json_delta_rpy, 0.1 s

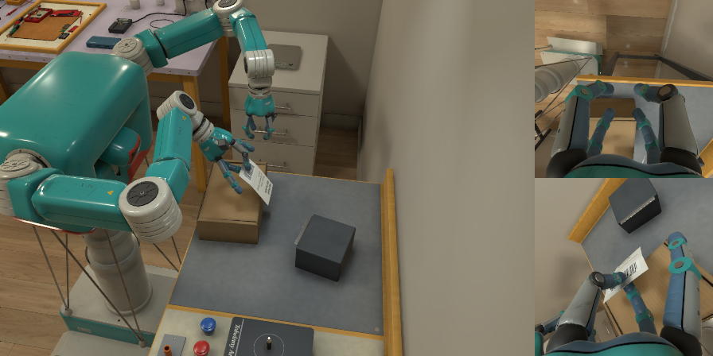R 464 -20 977, 71 4 -71, -70 -3 -71, 0, tips 0 -6 122, 76 0 122, 0 3 122, -76 0 122. L 450 197 927, 0 0 -100, 63 78 0, 40, tips 0 27 123, 27 0 123, 0 -27 123, -27 0 123. Base. Camera 696 -844 1735, -15 72 -68, 98 21 0

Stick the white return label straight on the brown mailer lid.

{"right": {"position": {"x": -10.6, "y": 5.6, "z": 0.0}, "rotation": {"roll": -0.1, "pitch": -0.4, "yaw": 1.1}}}
